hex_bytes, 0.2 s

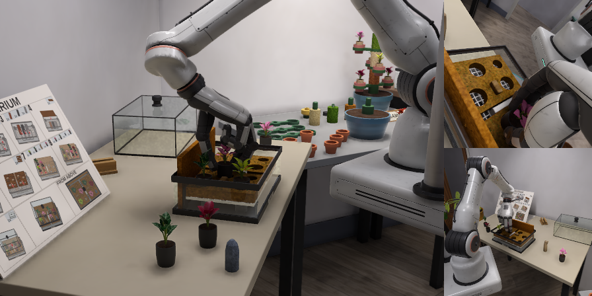R 8 430 1261, 0 100 0, 97 0 25, 29, tips 21 40 176, 33 90 178, 9 91 178, -15 61 79, -31 60 72. Base. Camera 526, 0 30 95, 100 0 0

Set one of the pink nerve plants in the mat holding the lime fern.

807804837800800800E42800800800800800800800800800800800800800800800800800800
